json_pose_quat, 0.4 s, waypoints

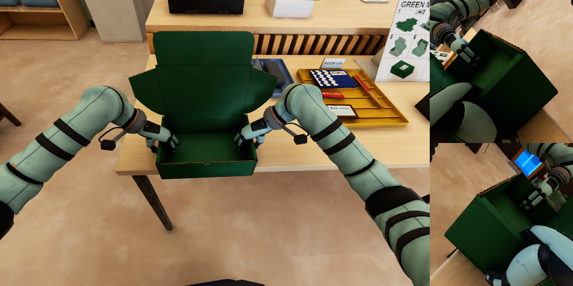R 518 -170 805, 1 0 -100, 11 99 0, 11, tips 13 28 103, 18 51 104, 3 52 103. L 535 75 805, 0 0 -100, 4 100 0, 22, tips 13 -22 104, 17 -56 106, 4 -56 105. Base. Head -8 39. Camera 194 -12 1275, 60 -11 -79, -14 -99 3
{"right": {"position": [0.518, -0.170, 0.805], "rotation": [0.003, 0.054, 0.999, -0.001], "gripper": 0.011, "thumb": [0.013, 0.028, 0.103], "index": [0.018, 0.051, 0.104], "middle": [0.003, 0.052, 0.103]}, "left": {"position": [0.535, 0.075, 0.805], "rotation": [0.001, -0.018, -1.000, -0.001], "gripper": 0.022, "thumb": [0.013, -0.022, 0.104], "index": [0.017, -0.056, 0.106], "middle": [0.004, -0.056, 0.105]}, "base": [0.000, 0.000, 0.000], "head": [-0.140, 0.689]}

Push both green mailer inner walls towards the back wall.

{"right": {"gripper": 0.005, "thumb": [0.013, 0.032, 0.104], "index": [0.018, 0.048, 0.105], "middle": [0.003, 0.048, 0.105]}, "left": {"position": [0.535, 0.075, 0.804], "gripper": 0.008, "thumb": [0.013, -0.029, 0.104], "index": [0.017, -0.047, 0.105], "middle": [0.004, -0.050, 0.105]}, "head": [-0.138, 0.688]}
